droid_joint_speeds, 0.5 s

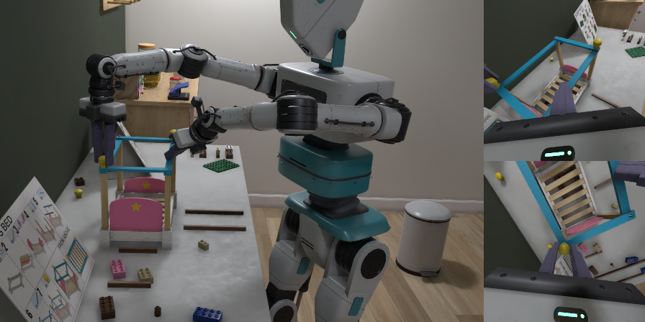R joints 106 14 -118 35 -62 89 168, 638 -227 272, 0 0 -100, -48 88 0, 30. L joints 100 6 -107 95 79 -23 -156, 439 -231 258, 18 -77 -61, -98 -22 0, 0. Torso joints 387. Base. Camera 1041 1140 772, -50 -80 -33, -86 51 6

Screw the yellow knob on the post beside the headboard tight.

[-0.02, 0.00, 0.09, -0.02, -0.08, 0.03, -0.99, 0.73, 0.00, 0.00, 0.00, 0.00, 0.00, 0.00, 0.00, 1.00, 0.000, 0.000, 0.000, 0.000]
